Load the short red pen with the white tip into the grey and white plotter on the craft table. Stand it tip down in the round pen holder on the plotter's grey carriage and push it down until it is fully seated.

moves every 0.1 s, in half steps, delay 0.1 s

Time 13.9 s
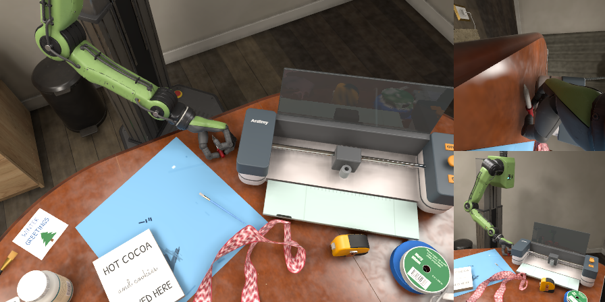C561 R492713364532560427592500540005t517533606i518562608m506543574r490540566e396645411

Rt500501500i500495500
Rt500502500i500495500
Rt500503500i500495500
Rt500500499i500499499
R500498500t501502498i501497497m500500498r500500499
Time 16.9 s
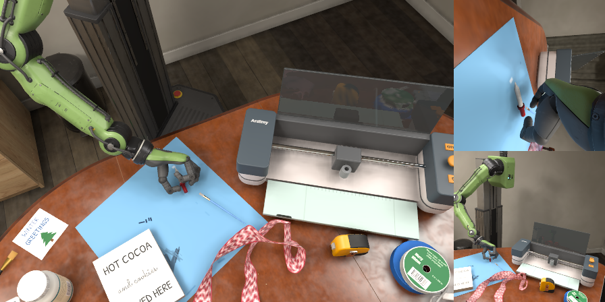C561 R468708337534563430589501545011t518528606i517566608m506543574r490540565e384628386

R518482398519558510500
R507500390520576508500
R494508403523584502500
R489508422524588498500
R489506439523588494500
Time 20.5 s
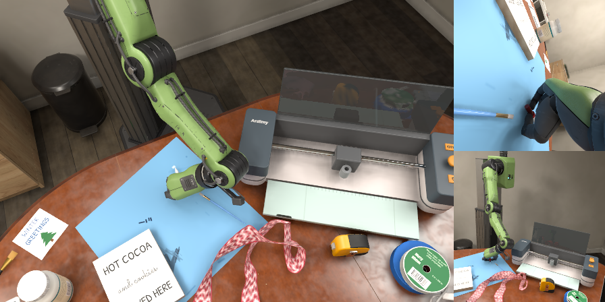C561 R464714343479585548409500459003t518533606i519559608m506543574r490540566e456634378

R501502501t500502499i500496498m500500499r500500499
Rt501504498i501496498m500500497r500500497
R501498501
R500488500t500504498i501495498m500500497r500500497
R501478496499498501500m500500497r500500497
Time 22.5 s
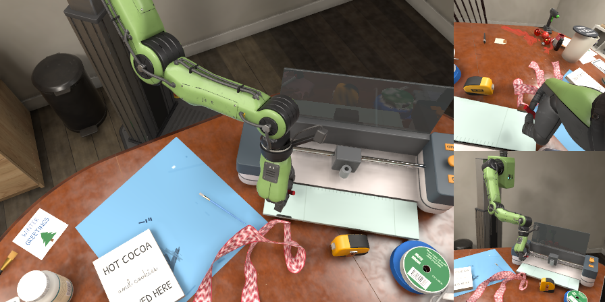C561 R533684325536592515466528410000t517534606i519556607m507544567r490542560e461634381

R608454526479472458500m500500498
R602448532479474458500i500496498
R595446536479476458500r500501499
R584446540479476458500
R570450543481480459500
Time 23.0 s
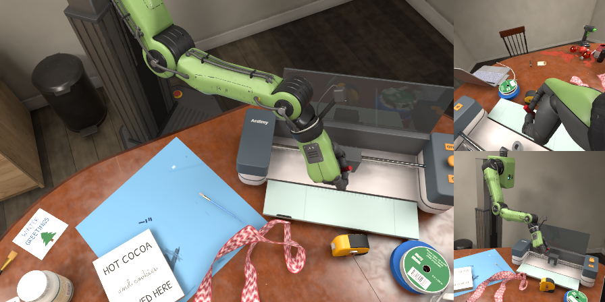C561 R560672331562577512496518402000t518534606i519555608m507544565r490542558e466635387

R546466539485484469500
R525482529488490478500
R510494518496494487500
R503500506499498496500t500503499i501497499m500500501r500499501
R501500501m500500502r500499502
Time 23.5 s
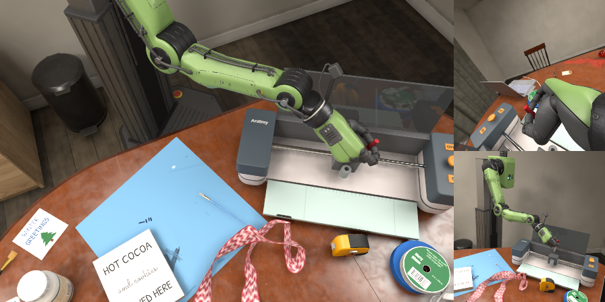C561 R575661341580558513514502401000t518534606i519555608m507544565r490543557e466638393

hold
R499500501501500499500m500500502
R496510504501500490500
R490522507502500480500
R485540510504500473500
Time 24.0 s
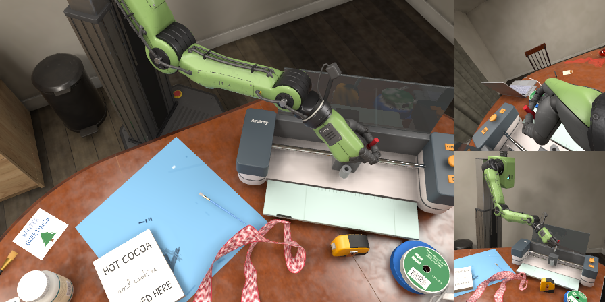C561 R575662341582555513515501401000t518534606i519555608m507544567r490542559e465639393

R483554512504500473500
R487556507502498480500
R494550503
R499540501
R499530501
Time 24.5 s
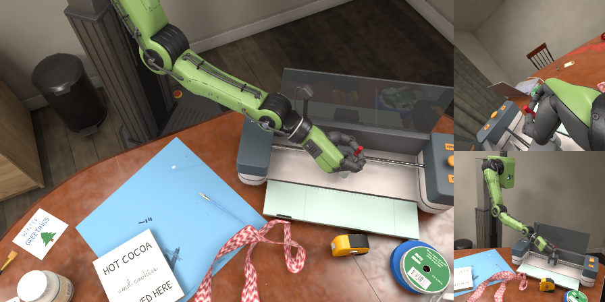C561 R572674343591539515515501401000t518534606i519555608m507544568r490542559e461642395

R500522500500500500500
R500518500
R500518500500500503500
R500520500499500507500
R499522499499500510500
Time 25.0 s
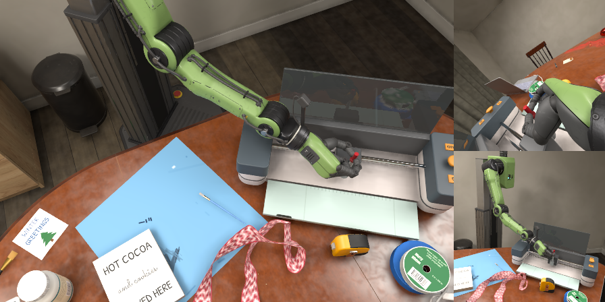C561 R572681343591539515516501401000t518534606i519555608m507544568r490542559e464640396

R494532500499500516500
R494540500498498520500
R494544500498498520500i500497499r500500501
R494538500m500500499
R494528500502500507500t500504498i500496498r500500499
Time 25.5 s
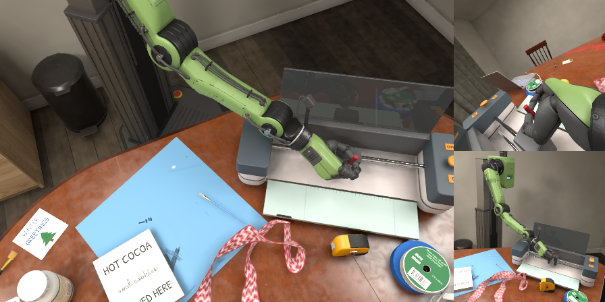C561 R572685343586549515517499401000t518534606i520555607m507544568r490542559e467639395

Rm500500498
Rr500501498
R494516500i500497499r500500499
R497508500t500501500i500499500m500500501r500500501
R500498500t500499500i500501500
R501488499t500497500i500502500
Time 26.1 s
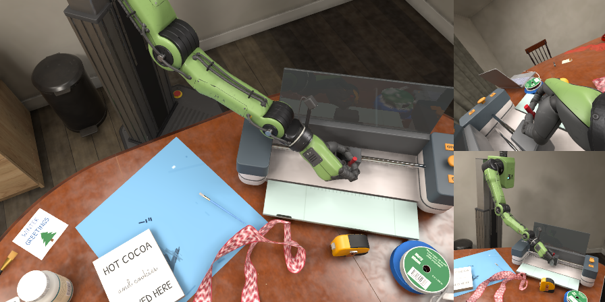C561 R572686343585551515517500401000t518534606i519555607m507544566r490542558e467639395

R501478499t500496500i500503500
R500472500t500495500i500504500
R499474501t499504501i500496501m499500508r500498507
R500480500t499505500i500496500
R501486499t500504500i500495500m500500506
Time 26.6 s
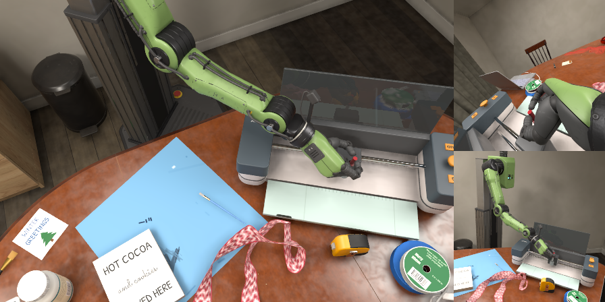C561 R572681343584552515517500401006t518530606i519559608m506544568r490541561e464640395

R501492501t500503500i500495500
R501500501t500503500
R499510501t500503500
R497520503t500504499
R496528501t500500499i500498499
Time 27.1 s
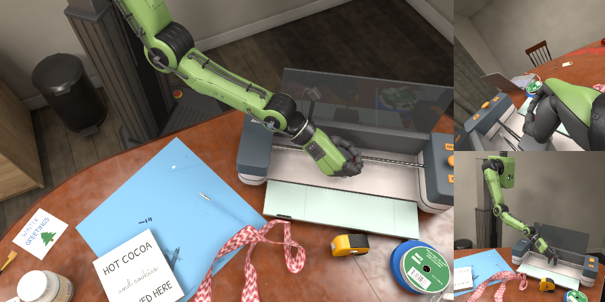C561 R572680343584552515517500401000t518537607i519551608m507544574r490540566e464640395

R493536502t500502498i501496498m500500498r500500498
R492548500t500506497i501494497m500500497r500500497
R493550499t500508497i501494497m500500497
R493550499t500508497m500500497r500500497
R493546502m500500497r500500497
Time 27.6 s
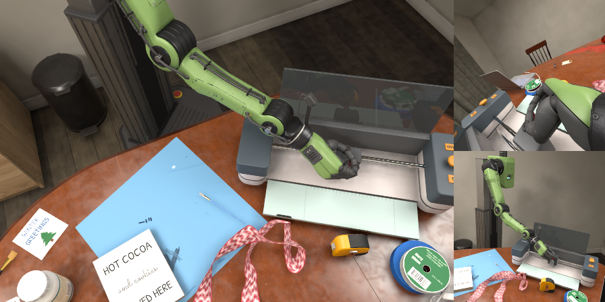C561 R571684343585550515517500401000t519538605i520548606m507544571r490540564e466639395

R494534500m500500497
R494526500m500500497r500500497
Rm500500497
Rm500500497r500501497
R496522499m500500497
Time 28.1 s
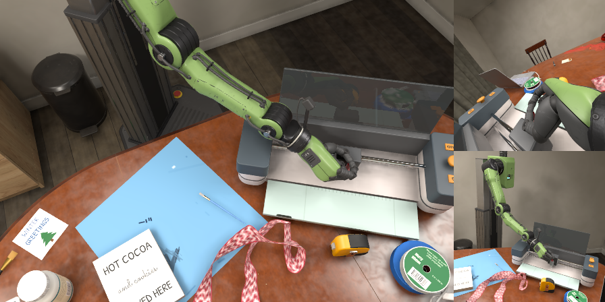C561 R571687343585550515517499402000t519538605i521548606m507544566r490540559e468638395

R499504499r500501498
R501480499m500501498
R500452497t498499500i499502500m500500501r500500501
R490430499500502500500t497486504i497517504m500500506r500499505
R465422496499504499500t497478504i496528504m500499509r500500507
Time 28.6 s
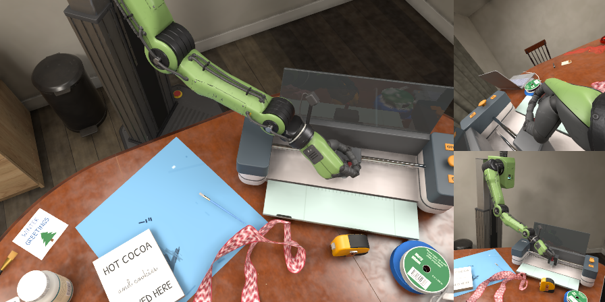C561 R571681342584552514516501401000t518538606i520550607m507544564r490541558e464640395

R439424491497504497500t498480504i496527503m500500509r500500507
R421440487496506499500t499487501i497517500r500500505
R416458486497506500500t500493500
R431474491499504499500
R452484495
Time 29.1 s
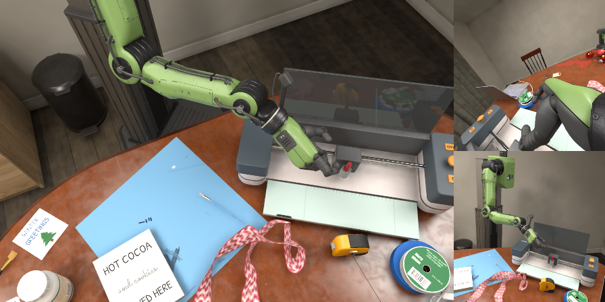C561 R554665340585552509512499401032t515515610i515580610m507544574r490540566e444645391

R477494498499500499500
hold
hold
hold
hold
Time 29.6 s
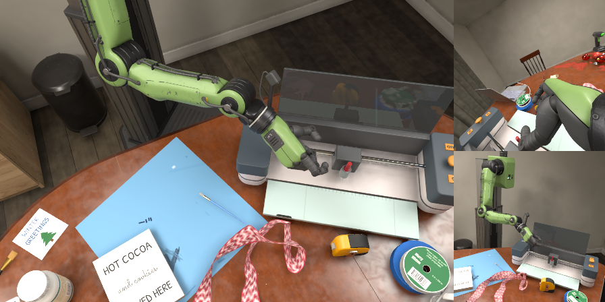C561 R548663339585551508511498401034t515513610i515580610m507544574r490540566e436645389

hold
hold
hold
hold
hold
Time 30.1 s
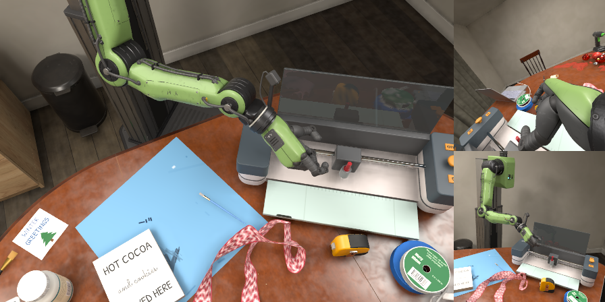C561 R548663339585551508511498401034t515513610i515580610m507544574r490540566e436645389

hold
hold
hold
hold
hold
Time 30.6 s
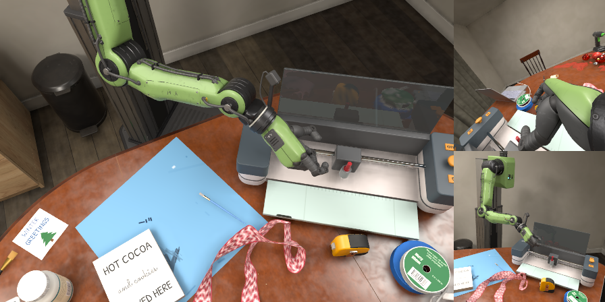C561 R548663339585551508511498401034t515513610i515580610m507544574r490540566e436645389

done
